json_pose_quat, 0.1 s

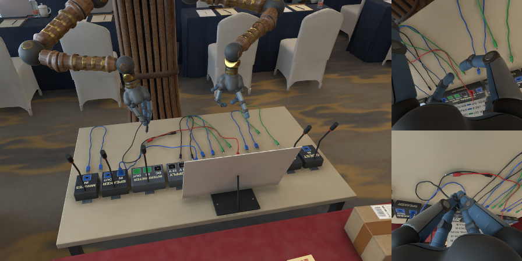R 555 -67 137, 17 19 -97, 35 90 24, 0, tips 0 -3 181, 11 1 184, 1 10 181, -10 4 184. L 531 361 162, 0 0 -100, -35 94 0, 25, tips 0 22 163, 146 0 158, 0 -22 163, -145 0 157. Base. Camera 1773 -47 965, -79 15 -60, 19 98 0
{"right": {"position": [0.555, -0.067, 0.137], "rotation": [0.067, 0.189, 0.973, 0.112], "gripper": 0.000, "thumb": [0.000, -0.003, 0.181], "index": [0.011, 0.001, 0.184], "middle": [0.001, 0.010, 0.181], "ring": [-0.010, 0.004, 0.184]}, "left": {"position": [0.531, 0.361, 0.162], "rotation": [0.001, -0.175, 0.985, -0.002], "gripper": 0.025, "thumb": [0.000, 0.022, 0.163], "index": [0.146, 0.000, 0.158], "middle": [0.000, -0.022, 0.163], "ring": [-0.145, 0.000, 0.157]}, "base": [0.000, 0.000, 0.000]}

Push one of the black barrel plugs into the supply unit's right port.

{"right": {"position": [0.518, -0.097, 0.119], "rotation": [0.078, 0.127, 0.984, 0.102], "thumb": [0.000, 0.031, 0.157], "index": [-0.044, 0.000, 0.142], "middle": [0.000, -0.036, 0.141], "ring": [0.043, 0.000, 0.142]}, "left": {"position": [0.530, 0.361, 0.162], "index": [0.145, 0.000, 0.157], "ring": [-0.145, 0.000, 0.158]}}
